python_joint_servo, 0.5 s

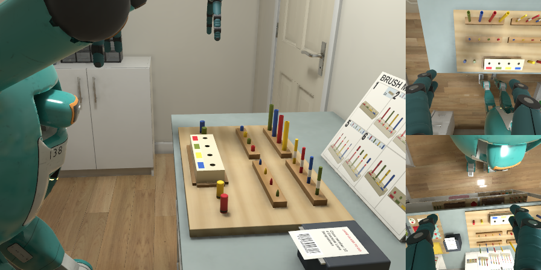R joints 121 56 -44 117 130 -113 12, 287 -100 374, 0 0 -100, 0 100 0, 126, tips 0 -75 146, 12 74 147, -12 74 147. L joints 119 70 -69 71 -76 114 -59, 530 319 360, 0 0 -100, 0 -100 0, 126, tips 0 75 145, 12 -74 147, -12 -74 147. Torso joints 448. Base. Camera 422 -822 493, 6 93 -37, 100 -6 1
right.servo_j([2.104, 0.979, -0.768, 2.050, 2.263, -1.965, 0.217])
right.gripper.move(0.126)
right.move_thumb(0.000, -0.075, 0.146)
right.move_index(0.012, 0.074, 0.147)
right.move_middle(-0.012, 0.074, 0.147)
left.servo_j([2.072, 1.228, -1.201, 1.231, -1.335, 1.997, -1.033])
left.gripper.move(0.126)
left.move_thumb(0.000, 0.075, 0.145)
left.move_index(0.012, -0.074, 0.147)
left.move_middle(-0.012, -0.074, 0.147)
torso.move(0.448)
base.move(0.000, 0.000, 0.000)

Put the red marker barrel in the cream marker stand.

right.servo_j([2.110, 0.976, -0.768, 2.052, 2.267, -1.963, 0.224])
left.servo_j([2.073, 1.236, -1.199, 1.240, -1.332, 1.999, -1.031])
base.move(0.089, -0.073, -0.078)
